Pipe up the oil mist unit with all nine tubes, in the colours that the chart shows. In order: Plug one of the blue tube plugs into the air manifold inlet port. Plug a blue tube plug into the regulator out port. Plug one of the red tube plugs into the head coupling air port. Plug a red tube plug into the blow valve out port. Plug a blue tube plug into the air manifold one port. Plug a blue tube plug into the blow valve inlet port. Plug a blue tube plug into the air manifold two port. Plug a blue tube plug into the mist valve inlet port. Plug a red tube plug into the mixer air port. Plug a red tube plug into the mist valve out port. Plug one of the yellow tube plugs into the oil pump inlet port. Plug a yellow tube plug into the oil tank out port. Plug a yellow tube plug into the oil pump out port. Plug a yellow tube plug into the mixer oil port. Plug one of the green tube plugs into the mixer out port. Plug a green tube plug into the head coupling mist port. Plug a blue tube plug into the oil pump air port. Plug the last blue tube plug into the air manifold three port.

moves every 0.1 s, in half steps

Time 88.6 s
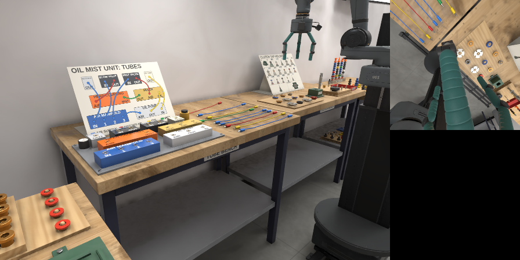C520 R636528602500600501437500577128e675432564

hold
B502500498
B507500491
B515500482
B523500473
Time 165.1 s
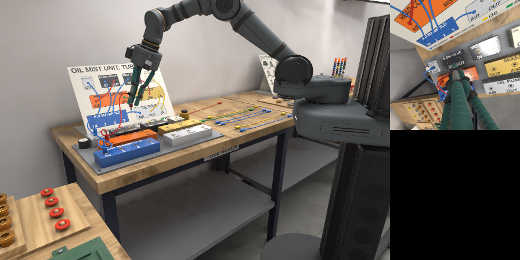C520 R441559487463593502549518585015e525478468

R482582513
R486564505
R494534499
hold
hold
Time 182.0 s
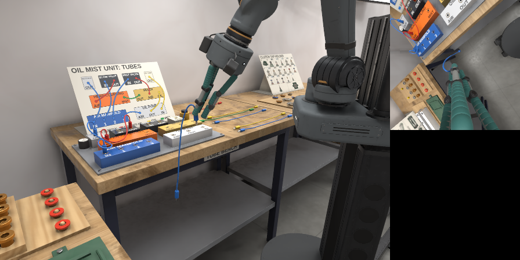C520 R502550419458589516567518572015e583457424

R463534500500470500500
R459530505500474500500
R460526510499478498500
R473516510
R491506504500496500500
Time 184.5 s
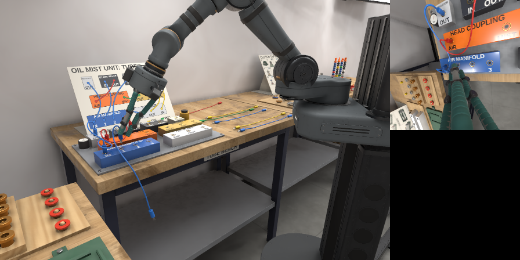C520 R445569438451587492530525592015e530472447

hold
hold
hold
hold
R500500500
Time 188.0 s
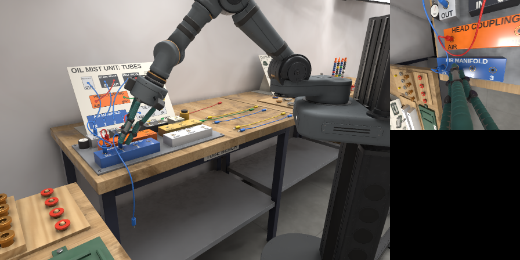C520 R444576437451586485515525596015e525475452

R502526506501476494500
R501526504501476494500e481516524
R501520504501480494500
R501520504502488496500
R502520503502494496500
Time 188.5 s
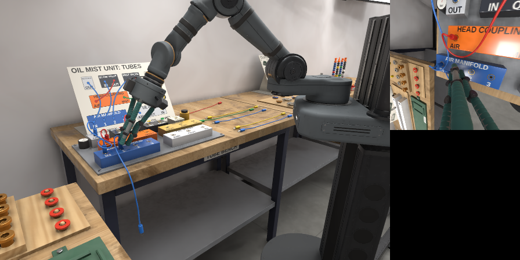C520 R444577438454586477499525597015e522476459

hold
R501520502
hold
hold
R501518502
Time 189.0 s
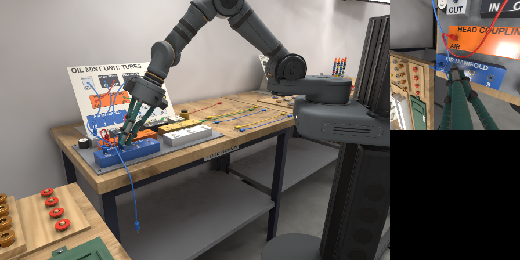C520 R444577438455586477498525597015e522477459

R500508503
R498498501
R498496501
hold
hold
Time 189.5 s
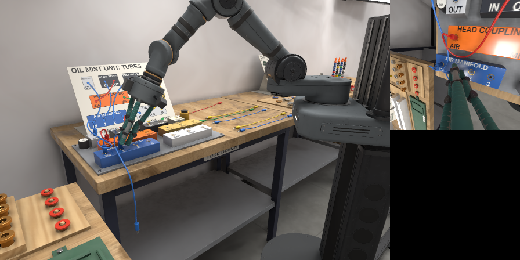C520 R444577438457587477499525597015e522477458

hold
R500496503
hold
hold
hold
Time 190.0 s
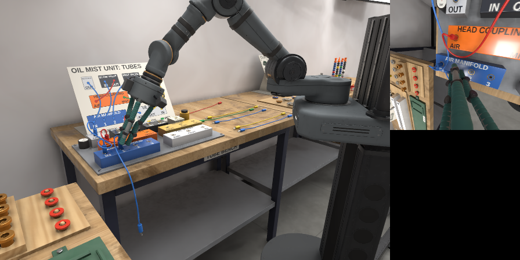C520 R444577438457587477499525597015e522477459

hold
hold
hold
hold
hold
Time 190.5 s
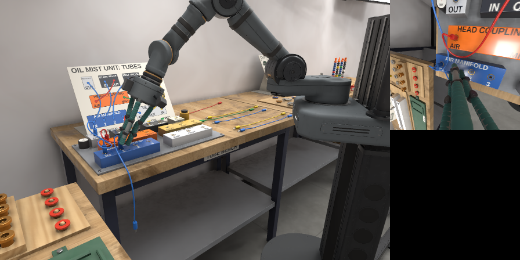C520 R444577438457587477499525597015e522477459

hold
hold
hold
hold
hold
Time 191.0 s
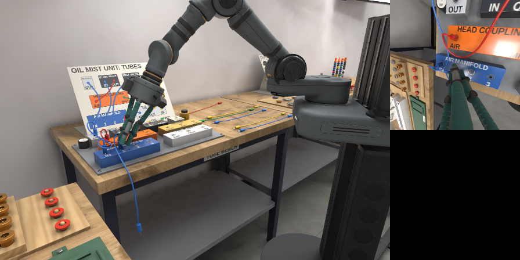C520 R444577438457587477499525597015e522477459

R500496503501500502510
R500496503501500502508
hold
hold
R500502497500500500509
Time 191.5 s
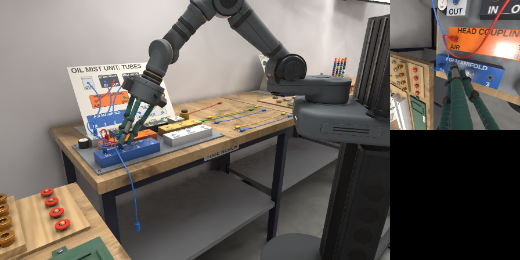C520 R444576438456587478499524597024e522476459

R510484503
R523458508500500500528
R540446497499508498500
R557456473499518496500
R560486440501528494500
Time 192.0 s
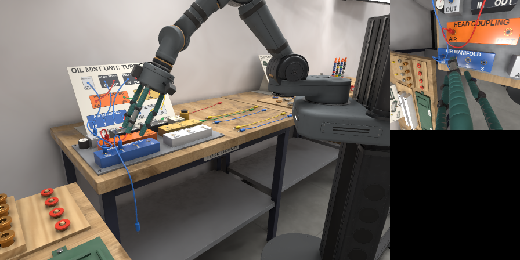C520 R451567437455587480505525597052e532468456

R557516420501534492500
R551536412501536492500
R547544415501538492500
R544552422501538492500
R538558434501538494500
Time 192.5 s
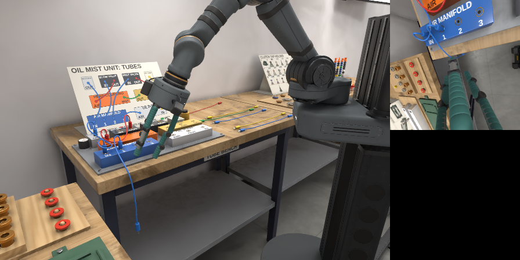C520 R465577414458590495540524588052e540471430

R529570451501538494500
R519582466502538493500
R510590483502536493500
R502596499501536494500
R498586507502530496500
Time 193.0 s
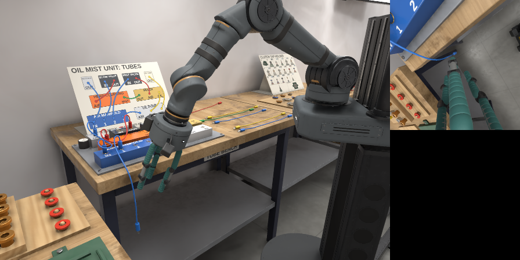C520 R468600409464593508569520570052e537488415

R498570507500524497500
R500542503500514500500
R501518502
hold
R500500500500500500500
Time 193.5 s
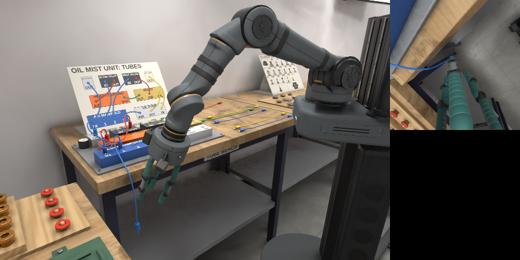C520 R468607409465593512574520564052e534497412

hold
R500502500500500500503
R497520500
R493546500502500499500
R486572501
